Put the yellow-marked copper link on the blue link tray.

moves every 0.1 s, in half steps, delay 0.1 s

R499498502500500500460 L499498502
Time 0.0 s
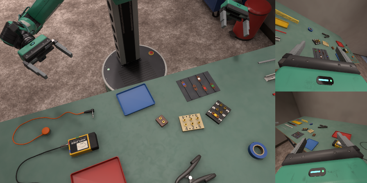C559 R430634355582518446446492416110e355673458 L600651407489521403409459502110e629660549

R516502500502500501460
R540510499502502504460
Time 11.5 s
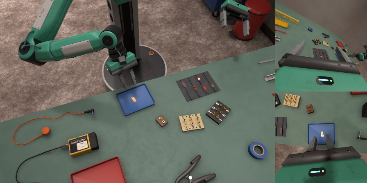C559 R489673358527586457415500447032e387656391 L600651407489521403409459502110e629660549

R496486507
R499496502
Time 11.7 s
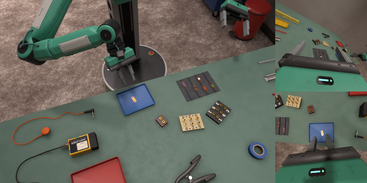C559 R488669360527586457415500447032e386654391 L600651407489521403409459502110e629660549

hold
hold
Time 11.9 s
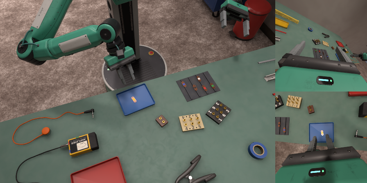C559 R488669360527586457415500447032e386654391 L600651407489521403409459502110e629660549

hold
hold
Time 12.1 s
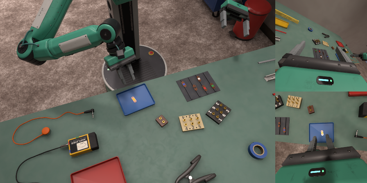C559 R488669360527586457415500447032e387654391 L600651407489521403409459502110e629660549

hold
hold
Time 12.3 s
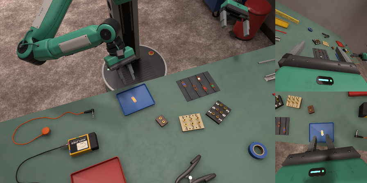C559 R488669360527586457415500447032e387654391 L600651407489521403409459502110e629660549

hold
hold
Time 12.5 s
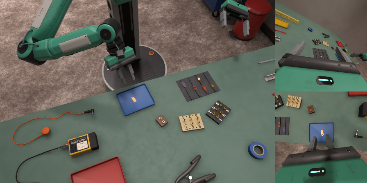C559 R488669360527586457415500447032e387654391 L600651407489521403409459502110e629660549

hold
hold
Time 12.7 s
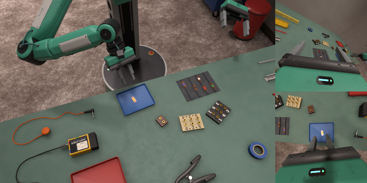C559 R488669360527586457415500447032e387654391 L600651407489521403409459502110e629660549

done
